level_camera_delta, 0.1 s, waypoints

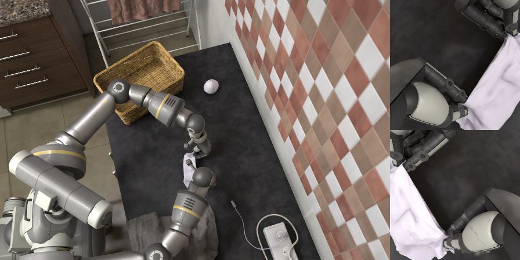R -15 1480 461, -47 88 -6, 76 44 48, 0, tips 11 34 105, 14 44 106, 2 41 107, -11 38 102, -23 40 91. L -29 1479 574, -47 88 -6, -86 -44 27, 0, tips 14 -35 104, 23 -41 105, 2 -38 105, -10 -38 102, -23 -40 92. Camera 1529, -2 91 42, 100 2 0

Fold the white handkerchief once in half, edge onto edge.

R511511501501500493500t504522491i503487495m501492495r500500500l500502501 L511510501501500493500t501483492i494510495m502504497r500500500l500500500
